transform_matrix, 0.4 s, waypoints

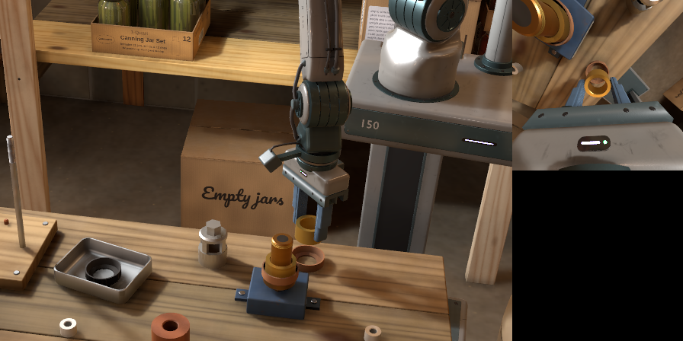R 446 -121 78, 0 -1 -100, -66 -75 0, 46. Base. Camera 1580 41 879, -83 -19 -52, -25 97 5
matrix: 0.751 -0.660 -0.001 0.446 -0.660 -0.751 -0.006 -0.121 0.003 0.005 -1.000 0.078; gripper: 0.046
base: 0.000 0.000 0.000

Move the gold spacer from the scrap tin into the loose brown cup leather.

matrix: 0.751 -0.661 -0.001 0.446 -0.661 -0.751 -0.006 -0.121 0.003 0.005 -1.000 0.074; gripper: 0.038
